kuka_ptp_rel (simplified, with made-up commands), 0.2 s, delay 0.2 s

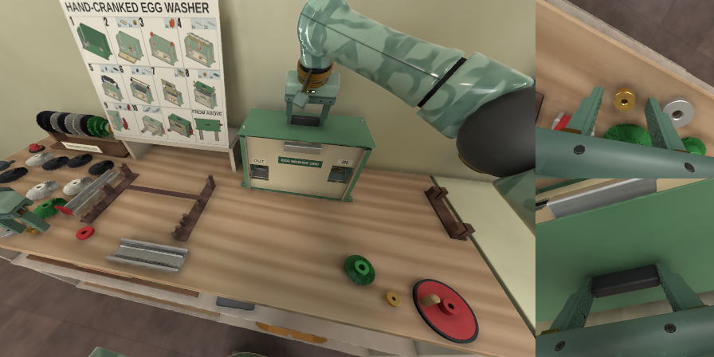R joints 114 0 -81 54 113 -111 89, 665 2 226, 34 0 -94, -1 100 0, 75. L joints 83 101 -88 79 123 -88 18, 321 689 22, 0 0 -100, -27 96 0, 52. Torso joints 220. Base. Head 11 45. Camera 200 16 455, 69 13 -71, 19 -98 0

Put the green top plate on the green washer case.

R: PTP_REL {A1 -0.06, A2 -0.03, A3 -0.01, A4 -0.04, A5 -0.07, A6 0.06, A7 -0.03}
R: GRIP(64.5)
L: PTP_REL {A1 -0.05, A2 -0.03, A3 -0.08, A4 -0.03, A5 -0.02, A6 0.16, A7 -0.08}
